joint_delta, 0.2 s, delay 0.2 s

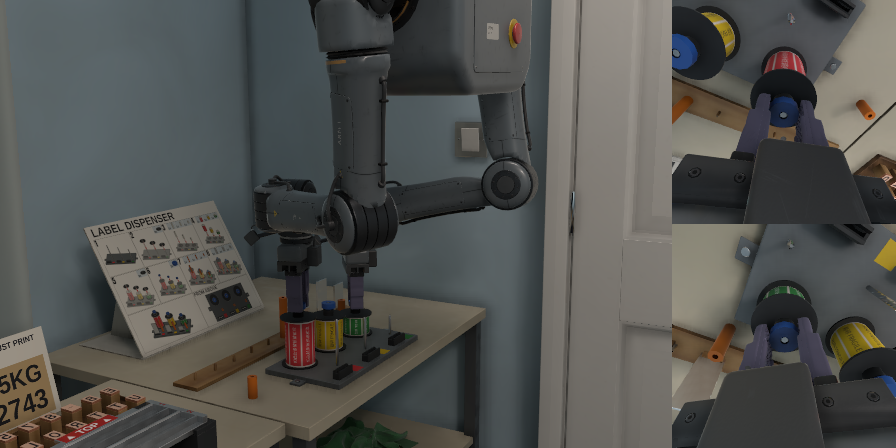R joints -17 -2 -11 101 42 -83 112, 310 -218 865, 0 0 -100, -60 80 0, 29. L joints -3 -4 -27 93 -57 -95 -80, 311 3 916, 0 0 -100, -28 96 0, 29. Torso joints 631. Base. Camera -547 1247 1347, 52 -84 -18, -85 -52 -2

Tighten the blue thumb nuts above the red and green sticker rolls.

R509487499491569506566471 L507496508492440500418471 B500500500
